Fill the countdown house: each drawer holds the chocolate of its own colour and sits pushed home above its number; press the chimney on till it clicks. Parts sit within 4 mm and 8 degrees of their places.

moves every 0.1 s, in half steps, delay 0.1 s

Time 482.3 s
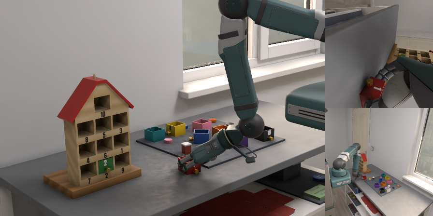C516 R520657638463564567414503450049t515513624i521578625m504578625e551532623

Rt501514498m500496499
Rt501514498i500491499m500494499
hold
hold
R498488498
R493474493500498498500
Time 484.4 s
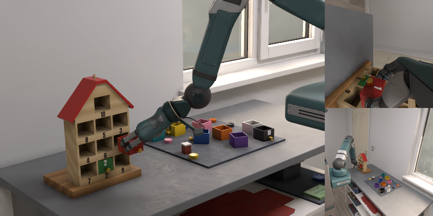C516 R478630614448564557428504431047t515515624i521577625m504577625e559512604

hold
hold
R496498504498502498500
R491498505496504498500
R491498507
R491498507498502500500
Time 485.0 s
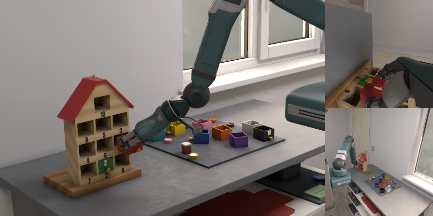C516 R477630614449565557427503432047t515515624i521577625m504577625e559512604

R491498507500502500500
R493500509
R493500509
R493500509
R493500509500502500500
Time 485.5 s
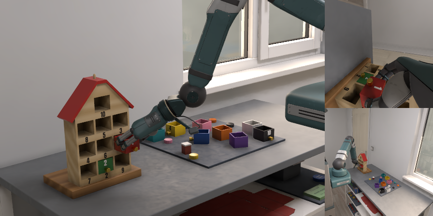C516 R474630617450565557426503433047t515515624i521577625m504577625e558513606

R493500509
R493500507
R493500507
R493500507502500500500
R491500509
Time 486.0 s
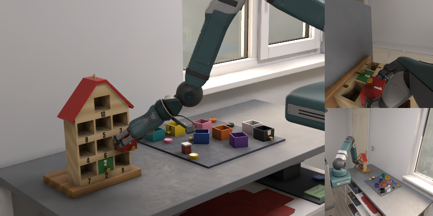C516 R472630619451565558425504434047t515515624i521577625m504577625e557514607

R491500509500502500500
R493500509
R493498509
R493498507
R495500506500500502500
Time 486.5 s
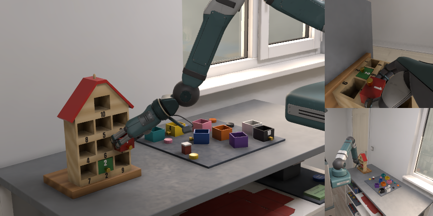C516 R470630621452565559425504434047t515515624i521577625m504577625e557515608

R500500502
R502500500500500500500
hold
Rt500510499i500494499m500496499
Rt500503500i500498500m500499500
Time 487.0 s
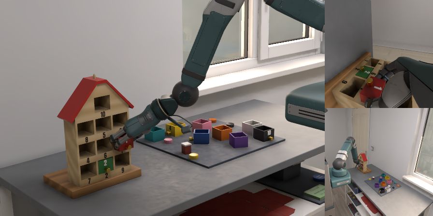C516 R470630622452564559425504434048t515515624i521578625m504577625e557515608

Rt500499500i500501500m500501500
Rt500497500i500504500m500504500
Rt500496500i500505500m500505500
hold
Rm500503500
Rm500501500
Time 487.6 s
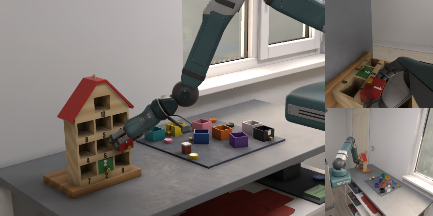C516 R470630622452564559425504434058t515510625i521583625m504583626e557515608

R502500498
R509500491500498500500
R518498480
R527498470498498500500
R535502469492500501500
R534504483480510502500
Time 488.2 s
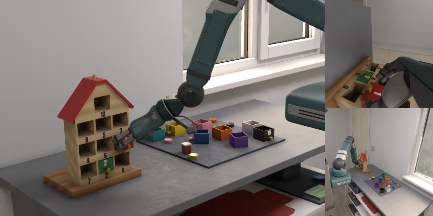C516 R475630616450566557425501433058t515510625i521583625m504583626e558512605

R526506500472520501500
R515504513472522501500
R504504516478518502500
R496502516490510501500
R491500513498504500500
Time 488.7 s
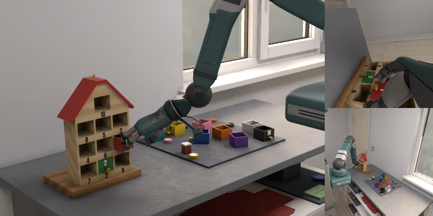C516 R479632618458576549416488447058t515510625i521583625m504583626e559512607

R489500513
R491500513500502500500
R486500519500504500500
R482500522500504500500
R484500519
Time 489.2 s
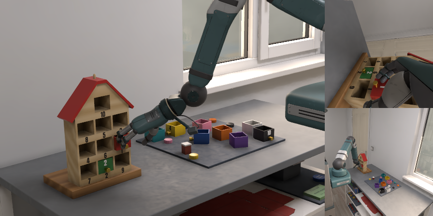C516 R475632623459576550415488449058t515510625i521583625m504583626e558513609

R489500511500502500500
R495500506
hold
R500498502
hold
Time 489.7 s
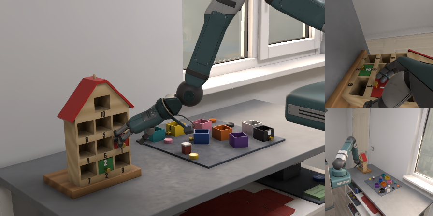C516 R474632624460576551414488450058t515510625i521583625m504583625e558514610

hold
R502500500t500501500i500499500m500499500
R515500493502498498500t500512500i500488500m500488500
R531500489505494494500
R549498511514492483500t500511500i500488500m500488500
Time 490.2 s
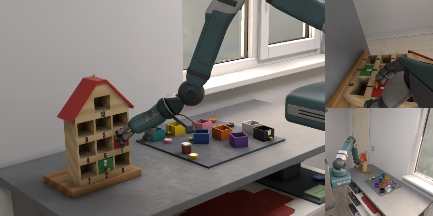C516 R476632623460576551415489449046t515516625i521577626m504576626e558513610

R562496540523490472500t500510500
R568496569525488464500t500509500i500495500m500494500
R566496589526488460500t500504500i500495500m500495500
R563496598524486458500i500498500m500499500
R563498602520486458500t500505499i500496499m500498499
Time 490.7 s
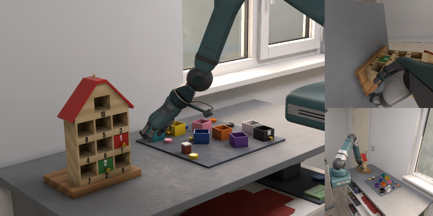C516 R493631639475573563423524441022t515528625i521566626m504565626e565505614

R562502604516484457500t500501500i500499500m500499500
R562506608512482457500t500504499i500497499m500497499
R562510608508482457500t500507498i499495499m500496499
R564514609504482458500t500499500i499500500m499500500
R564518609500482460500i500502501m500501501
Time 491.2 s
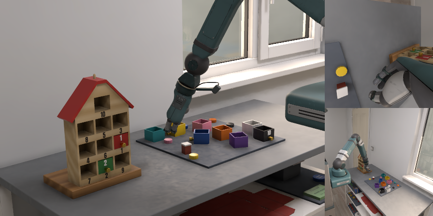C516 R512633668494571570453560435012t516534623i521561624m504562625e571505629

R562522608494482461500m500502501
R562524608489480465500
R560528604487480469500
R554528587486484475500
R542526568488488481500
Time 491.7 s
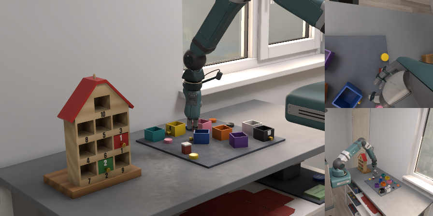C516 R526639693504577564483563425019t515530624i521564626m504564625e572513643

R524522542491492489500
R512518519496496496500
R505510507
hold
hold
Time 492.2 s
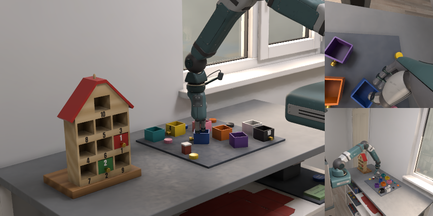C516 R531644700506580560492560421019t515530624i521564626m504564625e572521651

hold
R509496489
R518494478
R518492478
R511494487
R495508506
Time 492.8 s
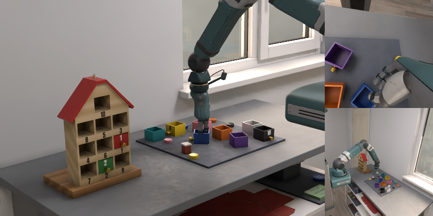C516 R535642697506580560491560421019t515530624i521564626m504564625e574517650

R480522522
R482540522
R491548513
R497538506
R500524500
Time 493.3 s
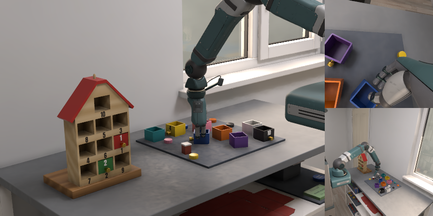C516 R531651700507580560491560420019t515530624i521564626m504564625e570526653

R500512500
hold
R500500500
Rt500505500i500495500m500495500
hold
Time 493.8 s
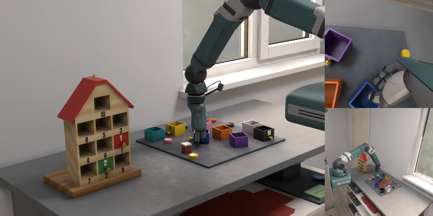C516 R531653700506580560491560421017t515530624i521563626m504563626e570527654

Rt500505500i500494500m500494500
Rt500504500i500494500m500494500
Rt500504500i500494500m500494500
Rt500499500m500494500
Rt500502499i500498499m500499499
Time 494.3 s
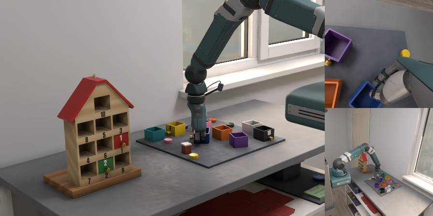C516 R531653700506580560491560421003t516536625i521554626m504554626e570527654

hold
R500496500t500504499i500498499m500500499
R500482500
R500464500
R500446500
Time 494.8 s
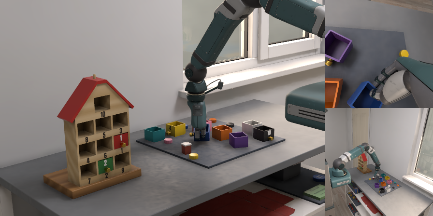C516 R531649700506580560491560421002t515537624i521553625m504554625e571525653

R500438500
R500450500
R500470500
hold
R500498500
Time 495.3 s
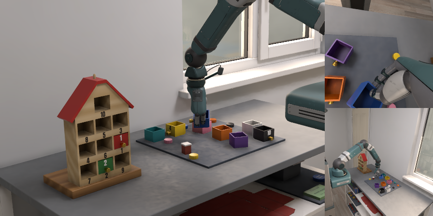C516 R531639700506580560491560421002t515537624i521553625m504554625e573518650

hold
hold
R500500500500512500500
R498500502500528500500
R496502502500548500500
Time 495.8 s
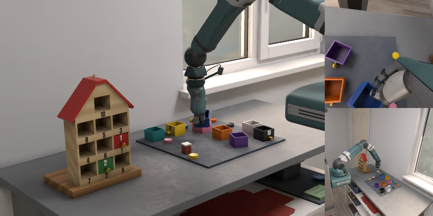C516 R531639700510580559486560421002t515537624i521553625m504554625e573518650

R494502501500564500500
R494502503500574500500
R494504503500578500500
R495504506500582500500
R495504508500582500500
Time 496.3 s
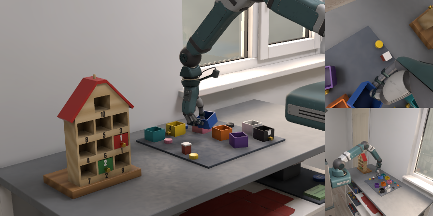C516 R531640700544580541442560445002t515537624i521553625m504554625e572522652

R497504508500582500500
R499502508500584500500
R499502506500584500500
R499504506500584500500
R501504508500584500500
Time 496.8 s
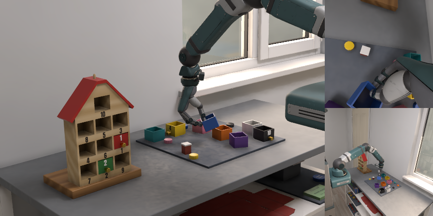C516 R531641701561580497421561503002t515537624i521553625m504554625e572527656

R505504509500584500500
R505504507500584500500
R506504505500584500500
R506504505502584500500
R506502505502584500500
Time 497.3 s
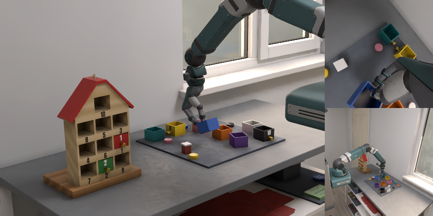C516 R531642701537579452452561563002t515537624i521553625m504554625e575527659

R508502503500584500500
R508504501500582498500
R508504501500582498500
R508504501500582498500
R508506499500582498500
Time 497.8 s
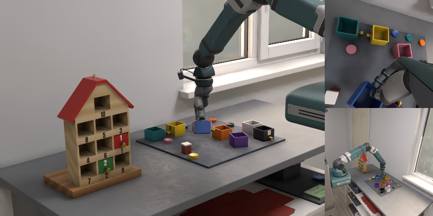C516 R532643701493579439511561578002t515537624i521553625m504554625e578524660

R506506497502580500500
R506506497502580500500
R507506495500578498500
R507508495500576498500
R505510494500576498500
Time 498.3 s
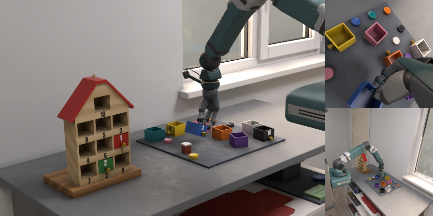C516 R532645700454580461562560550002t515537624i521553625m504554625e579520658

R503512492500574498500
R503516492500572498500
R503522494500560498500
R500524496500546500500
R500524498500528500500
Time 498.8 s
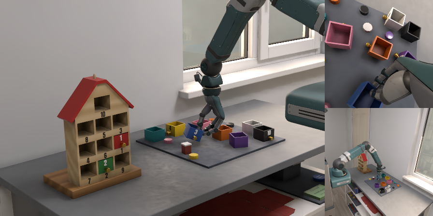C516 R532649700441581491580559510002t515537624i521553625m504554625e578521657

R500522498500514500500i500499500
R500514498t500501500
R500506500t500499500i500501500m500501500
Rt500497500i500503500m500504500
Rt500495500i500506500m500506500
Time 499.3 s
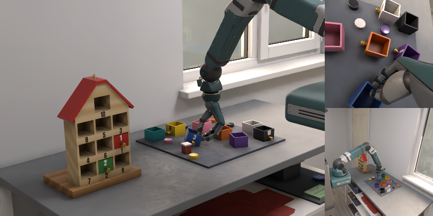C516 R532653700441581497581559502005t515535624i521555625m504555625e576524658

Rt500489500i500513500m500511500
Rt500491500i500510500
Rt500496500
R500496500t500497500i500505500m500505500
R500480504502496502500t500494500i500507500m500508500
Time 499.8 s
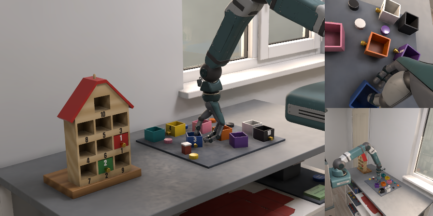C516 R532653700441581497581559502026t515526624i521567625m504566625e576524658

R499462514506490505500
R495456536515470511500
R490458559527450517500
R487468571535440517500
R485478575539436514500
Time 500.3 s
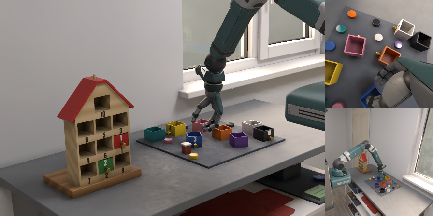C516 R530643711435575490567564538038t515520624i521573625m504573625e582518658

R483488577545436508500
R483492577548436505500
R483494575552438499500
R483498575555440495500
R483502573557442489500
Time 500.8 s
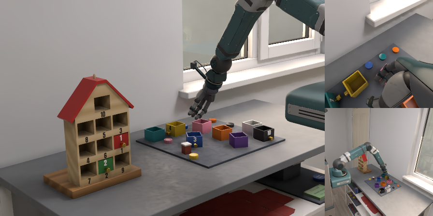C516 R525640731442580487526534590038t515520624i521573625m504573625e584523664

R483508569558446485500
R484516561554454485500
R487522547543466488500
R493526529529480493500
R497524514514490497500
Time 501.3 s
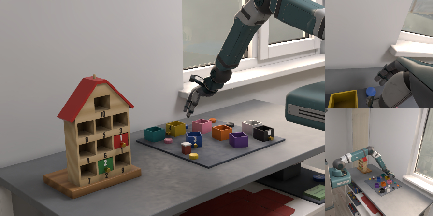C516 R522645746455589503491492599038t515520624i521573625m504573625e583535669

R500514504
hold
R500500500500500500500
R500500500
R498502502
R487508511
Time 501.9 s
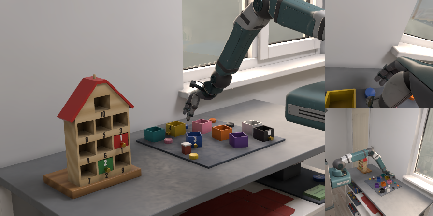C516 R522647747456589504489490599038t515520624i521573625m504573625e583537669

R476516520
R478534518
R487548513500500500500
R493542505
R498528502t500505500i500495500m500495500
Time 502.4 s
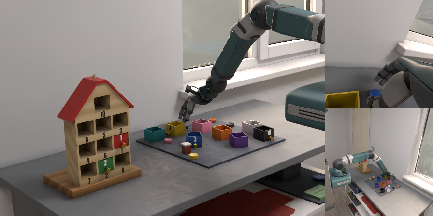C516 R517654750456589504489490599038t515520624i521573625m504573625e581547671

R502514500
Rt500505500i500494500m500495500
Rt500504500m500496500
Rt500499500i500499500m501500500
Rt500503499i500497499m500499499
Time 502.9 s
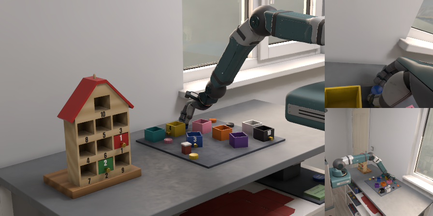C516 R517657751455589504489490599026t515526624i521566626m504567625e580550671

R500496500t500504499i499496499
R500478498t500505499m500498500
R501456490500498500500t500502500i500499500
R504436460500496500500
R509430427500494500500
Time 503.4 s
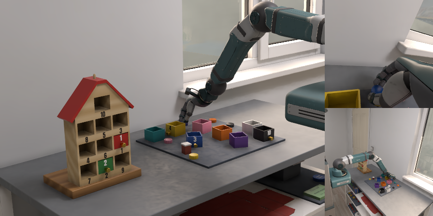C516 R517651749455589504488490599023t516528624i521563625m504568625e581540669

R514444397500492500500t500502500m500497499
R516466375498490500500t500503500i500499500
R517486365498488498500t500504499
R515498365498486498500i500498500m500497499
R513508381498488500500
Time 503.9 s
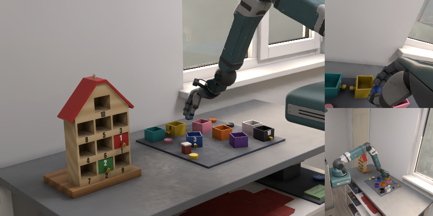C516 R522641722455589501481489598022t516528624i521562625m504567625e581522660

R509514400498490500500m500496499
R504518434498492500500
R501516464
R498510484
R499504494
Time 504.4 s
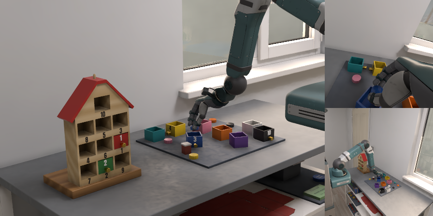C516 R525644700455589497473490596021t516528624i521561625m504567625e578518655

hold
hold
R498506498
R498514498500498500500
R498514500
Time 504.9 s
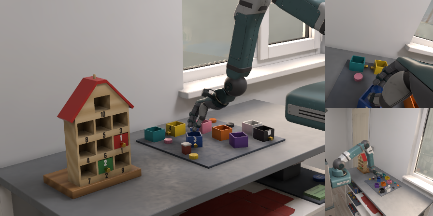C516 R524645699455589496473490596021t516528624i521561625m504567625e577519655

R500508502500500500500t499503500m500498500
R502504500t500501500m500499500
Rt500499500i500501500m500501500
Rt500497500i500504500m500503500
Rt500495500i500506500m500505500
